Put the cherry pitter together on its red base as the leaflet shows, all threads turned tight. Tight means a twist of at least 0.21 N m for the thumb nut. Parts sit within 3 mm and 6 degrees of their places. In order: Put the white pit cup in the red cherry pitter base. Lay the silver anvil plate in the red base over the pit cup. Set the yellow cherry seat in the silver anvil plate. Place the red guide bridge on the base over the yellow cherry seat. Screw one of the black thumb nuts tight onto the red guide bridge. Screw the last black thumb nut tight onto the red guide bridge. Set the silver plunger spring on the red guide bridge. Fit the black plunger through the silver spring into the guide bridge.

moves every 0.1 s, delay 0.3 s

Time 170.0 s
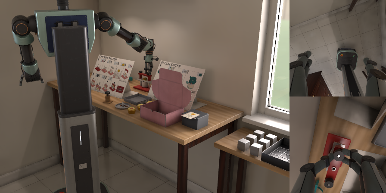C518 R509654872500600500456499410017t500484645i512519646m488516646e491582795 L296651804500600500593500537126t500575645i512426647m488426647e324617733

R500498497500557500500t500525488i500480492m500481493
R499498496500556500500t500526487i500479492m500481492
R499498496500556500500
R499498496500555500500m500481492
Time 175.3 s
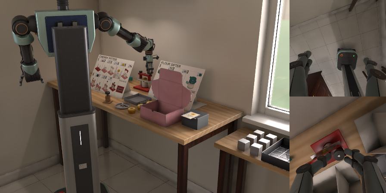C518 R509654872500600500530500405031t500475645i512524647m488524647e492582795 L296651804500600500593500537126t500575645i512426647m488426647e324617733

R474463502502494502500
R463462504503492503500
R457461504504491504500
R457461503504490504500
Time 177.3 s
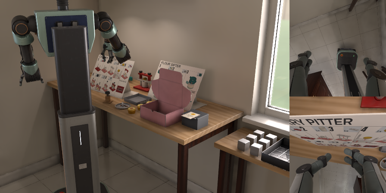C518 R426627868488599507577514437031t500475645i512524647m488524647e462603797 L296651804500600500593500537126t500575645i512426647m488426647e325617733

R456533495500493497500
R455533496499493497500
R454533496499494497500
R454532496500494497500
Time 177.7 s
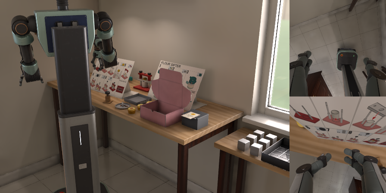C518 R405644865490599505584511447031t500475645i512524647m488524647e440610793 L296651804500600500593500537126t500575645i512426647m488426647e325617733

R453532497500493497500
R455530497500493497500
R459526498500494497500
R467521498500496498500
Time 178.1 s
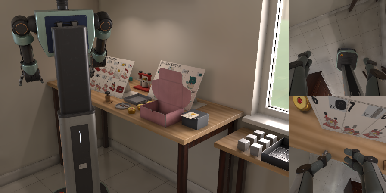C518 R385659864495600502589505455031t500475645i512524647m488524647e420610790 L296651804500600500593500537126t500575645i512426647m488426647e325617733

R475515498500497498500
R483511498500497499500
R491505499
hold
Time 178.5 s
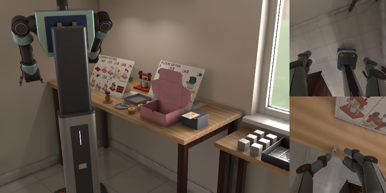C518 R369670864499600500593501462031t500475645i512524647m488524647e407603793 L296652804500600500593500537126t500575645i512426647m488426647e325617733

hold
hold
hold
hold
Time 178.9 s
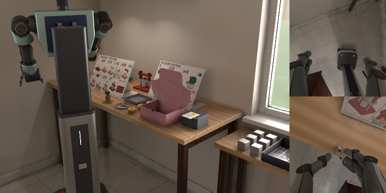C518 R365672864500600500593500464031t500475645i512524647m488524647e404600795 L296652804500600500593500537126t500575645i512426647m488426647e325617733

hold
R502499499
hold
R502499499
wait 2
R500503498
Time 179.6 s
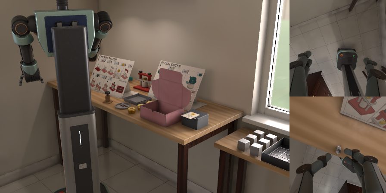C518 R365672864500600501593500464031t500475645i512524647m488524647e404600795 L296652804500600500593500537126t500575645i512426647m488426647e325617733

R500508497499500500500
R500512497
R500515498
R501517499
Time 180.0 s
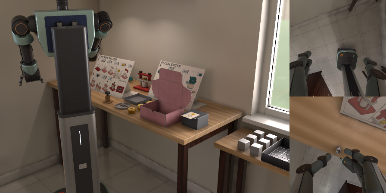C518 R366673864500600500593500464031t500475645i512524647m488524647e404600795 L296651804500600500593500537126t500575645i512426647m488426647e325617733

R501517499
R501514499
R501509499
R501504499
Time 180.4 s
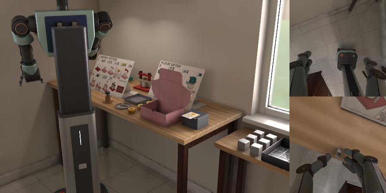C518 R365679863500600499593500464031t500475645i512524647m488524647e404598797 L296651804500600500593500537126t500575645i512426647m488426647e325617733

hold
hold
hold
Rt500508500i500491500m500491500
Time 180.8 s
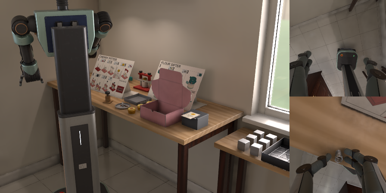C518 R365684864500600500593500464031t500475645i512524647m488524647e404596800 L296651804500600500593500537126t500575645i512426647m488426647e325617733

Rt500503499i500498499m500497499
Rt500511496i500491497m500490497
Rt500505500i500495500m500494500
Rt500502501i500497501m500497501
Rt500500502i500498501m500498501
Ri500499500
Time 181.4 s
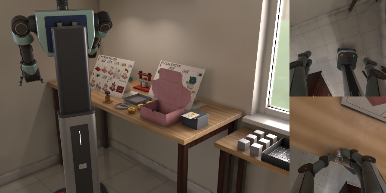C518 R365684864500600500593500464020t500481644i512518646m488518646e404596800 L296652804500600500593500537126t500575645i512426647m488426647e325617733

Rt500511496i500491497m500491497
Rt500503500i500497500m500498500
Rt500506498i500496499m500495499
Rt500512495i500490496m500490496
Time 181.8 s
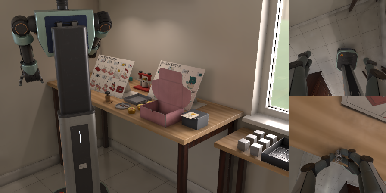C518 R365684863500600500593500464013t500484645i512515646m488513647e404596800 L296651804500600500593500537126t500575645i512426647m488426647e325617733

Rt500515493i500488495m500489495
R501496498t500511495i500490496m500491496
R501490498m500492497
R504482499t500510496m500493497
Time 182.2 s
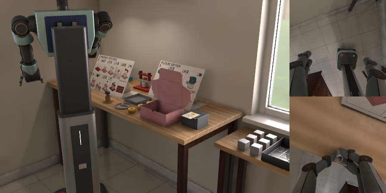C518 R365684863500600500593500464009t500487645i512513646m488511646e404596800 L296651804500600500593500537126t500575645i512426647m488426647e325617733

R510475500t500509497i500491497m500493498
R521471501
R532469501501500501500t500509497i500492497m500494498
R540468502501500502500t500508497
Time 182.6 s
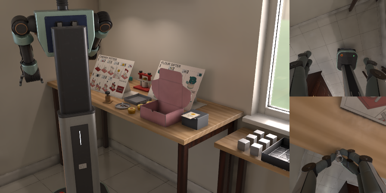C518 R366681863500600500593500464008t500487644i512513646m488511646e404598798 L296652804500600500593500537126t500575645i512426647m488426647e325617733

R545466502501500502500t500507497i500494498m500495498
R546465503501500502500t500506497i500495498m500496498
R545466502501500502500t500506498
R545466502500500502500t500505498m500497499
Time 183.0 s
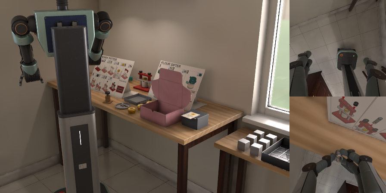C518 R380666864498600501593503464008t500487645i512513646m488511646e412606791 L296651804500600500593500537126t500575645i512426647m488426647e325617733

R546464502500500503500t500506498i500494498m500496499
R546464501501500503500
R545464501501500503500
R544463502
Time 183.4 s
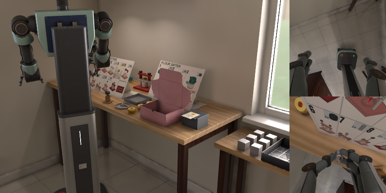C518 R399652866494600503593506464009t500486645i512513646m488511646e427611791 L296651804500600500593500537126t500575645i512426647m488426647e325617733

R543463503500500502500
R543461503500500502500
R542462503500500502500
R542462505
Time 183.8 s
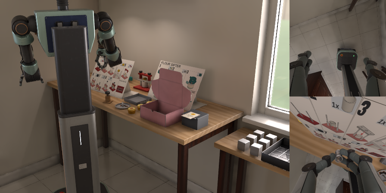C518 R417637867491599504593510464009t500486645i512513646m488511646e447609794 L296651804500600500593500537126t500575645i512426647m488426647e325617733

R542464506500500500500
R544466508500500499500t500505498i500495499m500497499
R547470509500500498500
R549480510499500497500i500495498
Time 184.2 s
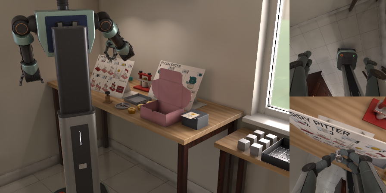C518 R433623868488599505593513464009t500486645i512513646m488511646e468598799 L296651804500600500593500537126t500575645i512426647m488426647e325617733

R552493510498500496500
R551508509498500495500t500504498
R548519507499500495500
R546527506499500495500t500505498
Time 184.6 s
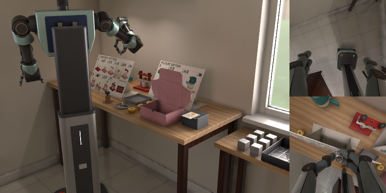C518 R456611873492600504593509464009t500486645i512513646m488511647e483585801 L296651804500600500593500537126t500575645i512426647m488426647e325617733

R543532504499500496500t500506498m500496498
R542536503499500496500t500507497i500494498m500495498
R539536502499500496500
R536535501499500496500
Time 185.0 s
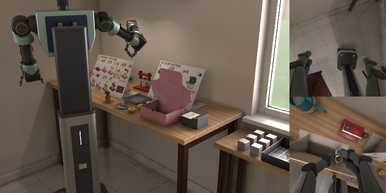C518 R474619877497600501593503464009t500486645i512513646m488511647e489580800 L296651804500600500593500537126t500575645i512426647m488426647e324617733

R530530501499500497500t500507497
R523523501
R515516500500500498500t500508497i500493497
R509509499m500495498
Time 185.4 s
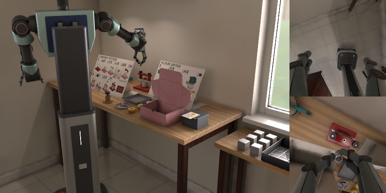C518 R494636878502600499593497464008t500486645i512513646m488511646e489581799 L296651804500600500593500537126t500575645i512426647m488426647e324617733

R504503498
hold
hold
hold
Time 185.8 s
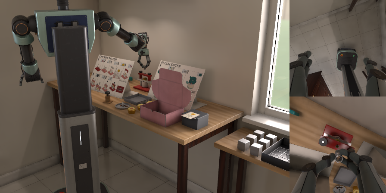C518 R500643879504600498593495464008t500487645i512513646m488511646e486582801 L296651804500600500593500537126t500575645i512426647m488426647e324617733

hold
R499499499
hold
hold
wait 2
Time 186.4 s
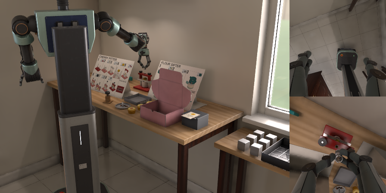C518 R500643879505600498593495464008t500487645i512513646m488511646e486582801 L296651804500600500593500537126t500575645i512426647m488426647e324617733

hold
R498498497
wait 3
R499501500
R500505501501500501500
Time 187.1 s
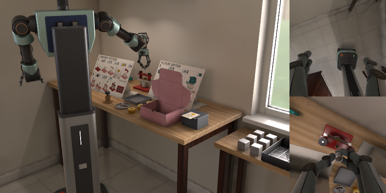C518 R500643878505600498593495464008t500487645i512513646m488511646e487583800 L296651804500600500593500537126t500575645i512426647m488426647e324617733

R500508501
R500508501501500501500
R500508501501500501500
R500507501501500501500
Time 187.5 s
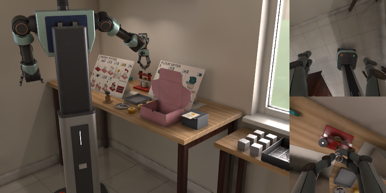C518 R500645879504600499593496464008t500487645i512513646m488511646e486583801 L296651804500600500593500537126t500575645i512426647m488426647e324617733

R499506500
R499505499
R499506498
R500507498
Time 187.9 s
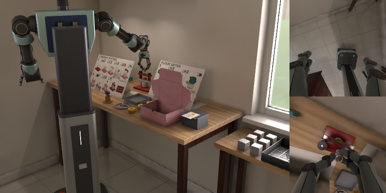C518 R500648880502600499593498464008t500487645i512513646m488511646e484583802 L296651804500600500593500537126t500575645i512426647m488426647e324617733

R500504498
hold
Ri500492497m500494498
Rt500509497
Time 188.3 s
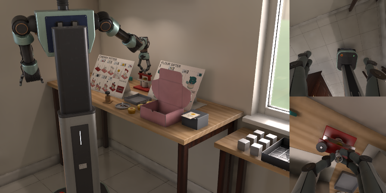C518 R500651880502600500593498464008t500487645i512513646m488510646e483584803 L296651804500600500593500537126t500575645i512426647m488426647e324617733

Rt500507498i500494498m500496498
Rt500502499i500498499m500499499
Rt500499500i500501500m500501500
Rt500498500i500502500m500502500
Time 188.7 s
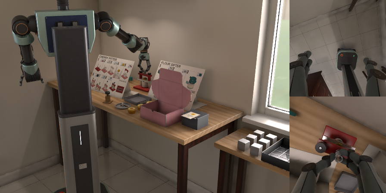C518 R500652880502600499593498464008t500486645i512513646m488510646e482584803 L296651804500600500593500537126t500575645i512426647m488426647e324617733

Rt500497500i500503500m500503500
Rt500496500i500504500m500504500
Rt500494500i500506500m500508500
hold
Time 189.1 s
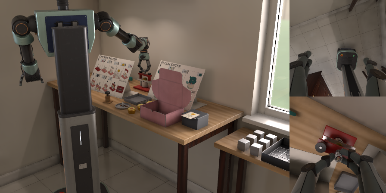C518 R500652880502600500593498464012t500484645i512515646m488512646e482584803 L296651804500600500593500537126t500575645i512426647m488426647e324617733

hold
hold
hold
hold
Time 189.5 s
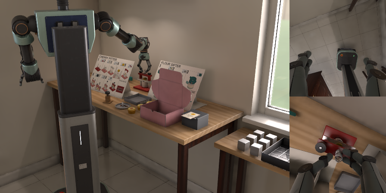C518 R500652880502600500593498464023t500479645i512520646m488518646e482584803 L296651804500600500593500537126t500575645i512426647m488426647e324617733

R499490498t500499500i500501500m500502500
R499481498
R498471497
R495465495
R486458490499499501500
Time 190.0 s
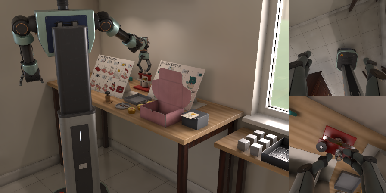C518 R500651880502600499593498464026t500478645i512521646m488521646e483584802 L296651804500600500593500537126t500575645i512426647m488426647e324617733

R477455483497498501500t500498500i500502500m500502500
R470454479497498501500
R466457477497498501500t500498500
R463462475497497502500
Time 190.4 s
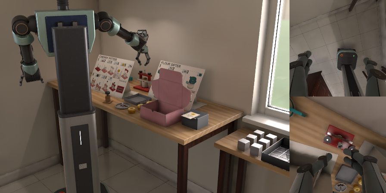C518 R497637879502600499593498464028t500477645i512522646m488522646e489581800 L296651804500600500593500537126t500575645i512426647m488426647e324617733

R460467473497497502500t500497500i500503500m500503500
R458477471498497501500
R456486468499497501500
R455498465500497501500
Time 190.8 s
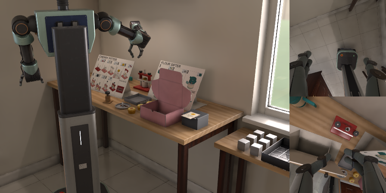C518 R483620870501600496595498468032t500475645i512524646m488524646e496576795 L296651804500600500593500537126t500575645i512426647m488426647e324617733

R456508464500497500500t500497500i500503500m500503500
R460517463499497500500
R464524462499497501500
R469529461498497501500
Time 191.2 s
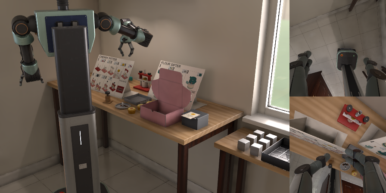C518 R463614856501600495596497473037t500473645i512526646m488527646e500573791 L296651804500600500593500537126t500575645i512426647m488426647e324617733

R473531461498497501500t500497500i500503500m500502500
R476534460498497501500
R480534460499497500500t500498500
R482535458499497500500
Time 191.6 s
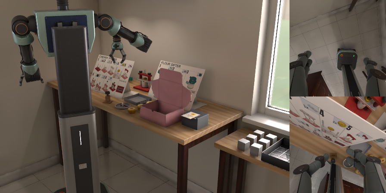C518 R449625840501600493597497478042t500470645i512529646m488529646e498581786 L296651804500600500593500537126t500575645i512426647m488426647e324617733

R484535459500497501500t500497500i500503500m500503500
R485537459502497501500
R487537459504497501500
R489531465504497501500
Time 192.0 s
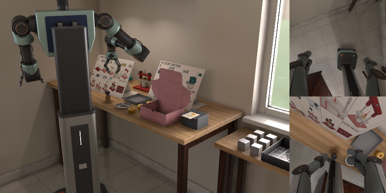C518 R441639826502600492598497481046t500468645i512531646m488531646e494595773 L296651804500600500593500537126t500575645i512426647m488426647e325617733

R490527470504497501500
R492521478504498500500
R495514485503499500500
R497507492
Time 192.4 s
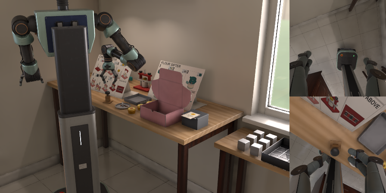C518 R435655808500600497599499486051t500465645i512534646m488533646e487605752 L296651804500600500593500537126t500575645i512426647m488426647e324617733

R499502497
hold
hold
hold
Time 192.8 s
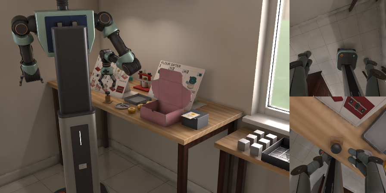C518 R433661803500600500599500488051t500465645i512534646m488533646e480609739 L296651804500600500593500537126t500575645i512426647m488426647e324617734

hold
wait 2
R500500499
hold
hold
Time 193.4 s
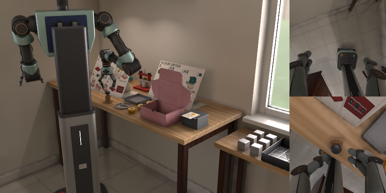C518 R433661803500600500599500488051t500465645i512534646m488533646e479609739 L296651804500600500593500537126t500575645i512426647m488426647e324617734

R500499499
hold
R500500500
R498503501
R496506501
R496510501
R496514501
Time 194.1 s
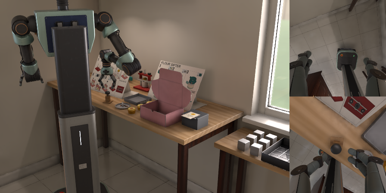C518 R433661803500600500599500488051t500465645i512534646m488533646e479609739 L296651804500600500593500537126t500575645i512426647m488426647e324617734

R498517500
R499517499
R500514499
R500509499
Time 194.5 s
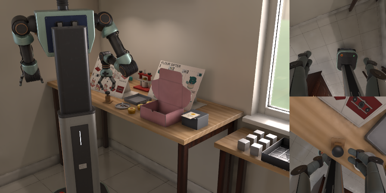C518 R431665804500600500599500488051t500465645i512534646m488533646e474612737 L296651804500600500593500537126t500575645i512426647m488426647e324617734

R500504499
R500501499
hold
hold
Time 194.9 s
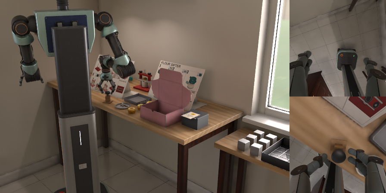C518 R431672805500600500599500488051t500465645i512534646m488533646e471613736 L296651804500600500593500537126t500575645i512426647m488426647e324617734

Rt500504500i500496500m500496500
Rt500512500i500488500m500489500
Rt500512500m500489500
Rt500502500i500499500m500499500
Rt500507498i500495499m500494499
Rt500518494i500487496m500486496
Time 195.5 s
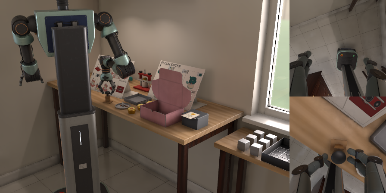C518 R431672805500600500599500488044t500469645i512530646m488530646e471613735 L296651804500600500593500537126t500575645i512426647m488426647e324617734

Rt500527489i500478493m500478493
hold
R500498499
R500494499t500521491i500483494m500482494
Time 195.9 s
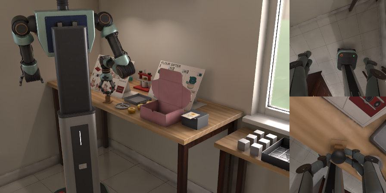C518 R431672805500600500599500488028t500478645i512523646m488523646e471613735 L296651804500600500593500537126t500575645i512426647m488426647e324617734

R500488499t500520492i500484495m500483495
R500481499t500519492
R500475499t500519493i500485496m500484495
R501467502t500518493
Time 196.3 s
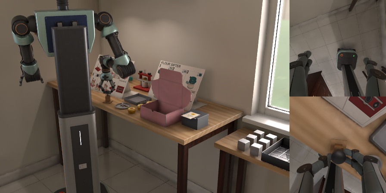C518 R431671805500600500599500488027t500478644i512522646m488522646e471613736 L296651804500600500593500537126t500575645i512426647m488426647e324617734

R501463506m500485495
R503464519499501501500t500517494i500486496
R505470532499503501500
R508469541499503501500t500516494i500487496m500486496
